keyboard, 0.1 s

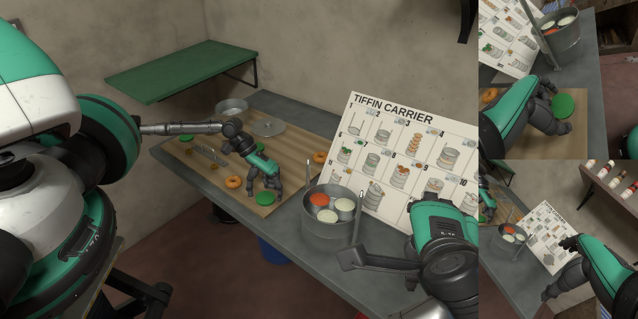R 221 428 320, 14 92 36, 34 -39 86, 96, tips 15 -12 123, 21 106 124, 4 106 125, -13 107 122, -28 104 102. L 5 679 715, -10 97 -24, -95 -2 31, 48, tips 15 -4 124, 15 -91 125, 6 -44 74, -10 -40 66, -22 -39 60. Base. Camera 706, -6 60 80, 99 10 0

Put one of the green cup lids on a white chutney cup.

L> x9
